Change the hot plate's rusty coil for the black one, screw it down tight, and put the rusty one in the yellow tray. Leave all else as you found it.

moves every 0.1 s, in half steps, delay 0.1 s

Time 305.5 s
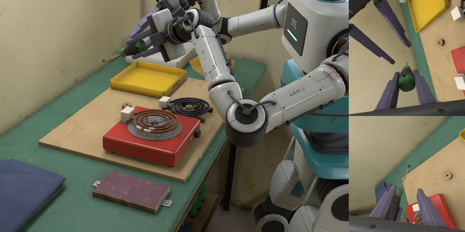C527 R479613582429566475552573544050e549619652 L475611566437553557531584456033e541608464

R581540490538450517500 L516494479418564536500
R573542481539450515500 L515494478421568533500
R562540472540452517500 L516494479424572533500
R547540459540452517500 L516494476427576530500
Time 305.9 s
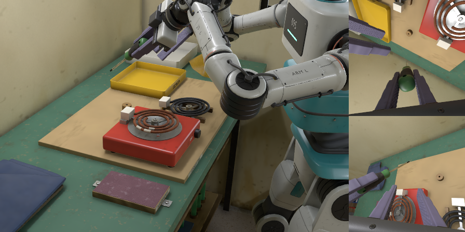C527 R495622579431565469520559578050e556620661 L478610561447570548477543413033e538592464

R532542443539452515500 L516492476431580526500
R518540431539452515500 L516492476434584523500
R511538424539452515500 L516494476437586521500
R508538421539452515500 L516492476440590518500e496456523
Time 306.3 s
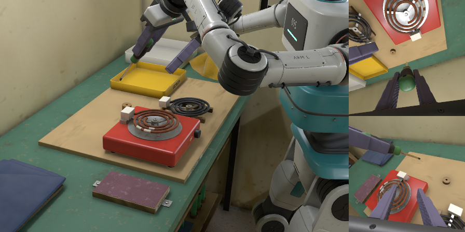C527 R502631566435567464482532593050e552620655 L482609556459583538424492436033e537581468

R507538422539454515500 L518490478443594515500e498458524
R506532434532460514500 L516492476449596512500e496466528
R504524452522470509500 L516492476453598508500e496470531
R502514473513482505500 L518492478456600506500e499470528
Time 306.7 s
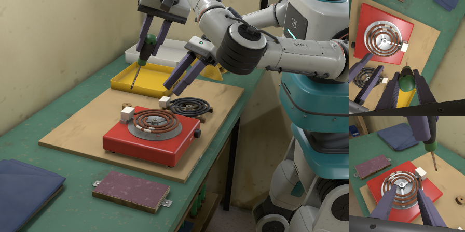C527 R503639550439570462451504587050e545619645 L486607551473593525405471509033e536573474

R502504490 L518494478460602502500
R501500499500498500500 L519494477465604497500
R500500500 L518498475468604495500e500472533
L516506476472606491500e508460526
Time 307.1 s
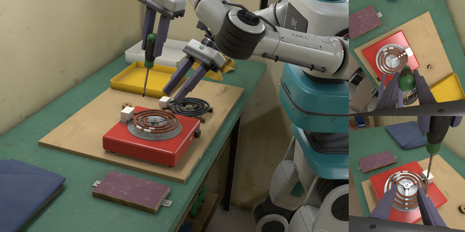C527 R503640548440571462446500584050e544618644 L490606546489599512441484579033e536568481

L515514481479606489500e506466521
L512522486486606494500e502482511
L504530493493606498500e499504501
L500530497497596500500e494518497
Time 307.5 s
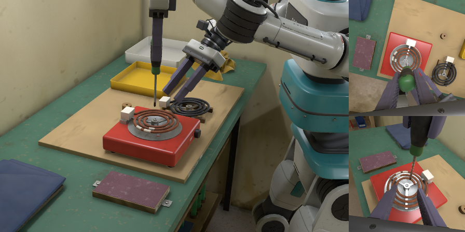C527 R503640548440571462446500584050e544618644 L493610542499600501526499596033e537564484

L499526499500580500500e495518494
L500516500500554500500
L500506500500524500500
hold
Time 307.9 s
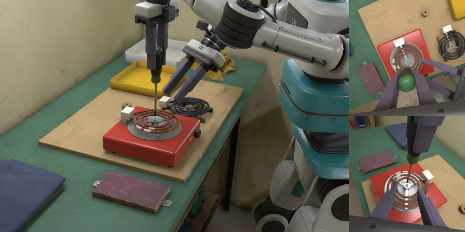C527 R503640548440570462446500584050e544618644 L493614542500600500563500578033e536567483

hold
hold
L501500501e503492500
Le507476499
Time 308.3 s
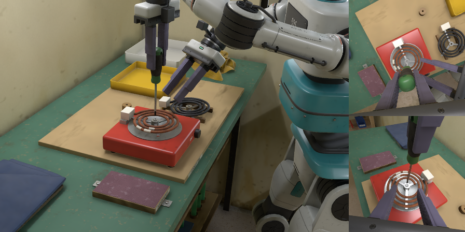C527 R503640548440571462446500584050e544618644 L493615542500600501563500578033e536566483

L500498500500502500500e513466496
Le514460500
Le516462502
Le513470502
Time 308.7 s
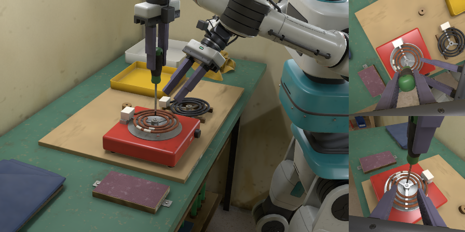C527 R503640548440571462446500584050e544618644 L493614542500600500564500577033e539558483

hold
hold
hold
L500514500501498501500
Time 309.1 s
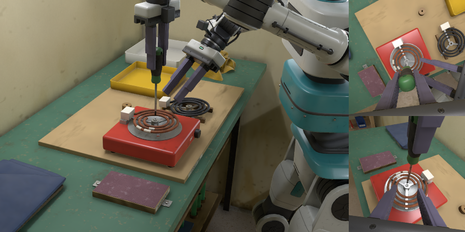C527 R503640548440570462446500584050e544618644 L493614542500600501564500577033e540556483

L500528500501490501500
L501524499500450500500e503498494
L500510500501406499500e506486500
L500508500500386500500e508482503
